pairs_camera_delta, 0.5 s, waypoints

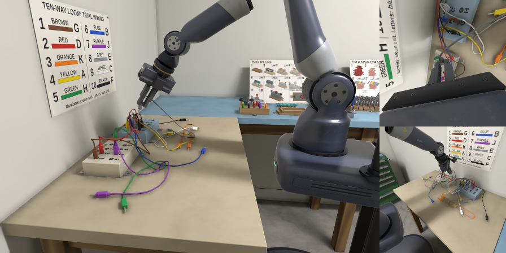R -159 -82 802, -54 76 35, 79 32 52, 11. Base. Camera 349, -1 -95 -32

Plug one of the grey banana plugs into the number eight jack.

position x=-39 y=+45 z=-71 rotation rx=+26.2 ry=-25.4 rz=-13.2 grip=-11 | base forward=+0 left=+0 turn_left=+0.0
